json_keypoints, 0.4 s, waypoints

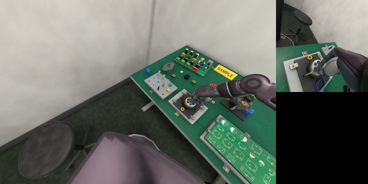R 444 -110 831, 0 0 -100, -12 99 0, 0, tips 13 30 104, 14 45 105, 6 37 58, -8 35 51, -18 34 46. Base. Camera 111 33 1252, 47 28 -84, 51 -86 0
{"arm": {"points": [443.6, -110.6, 950.8, 444.7, -120.3, 830.8, 442.3, -100.5, 830.8], "thumb": [12.8, 30.1, 104.4], "index": [13.7, 45.1, 105.4], "middle": [5.7, 37.0, 57.6], "ring": [-8.3, 34.5, 50.8], "little": [-18.3, 33.5, 45.8]}, "base": [0.0, 0.0, 0.000]}

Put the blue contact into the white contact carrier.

{"arm": {"points": [443.1, -110.1, 941.8, 444.3, -120.0, 821.8, 441.8, -100.0, 821.8], "thumb": [13.4, 35.0, 103.1], "index": [14.8, 40.9, 104.4], "middle": [5.7, 37.0, 57.5], "ring": [-8.3, 34.6, 50.7], "little": [-18.1, 33.5, 45.6]}}
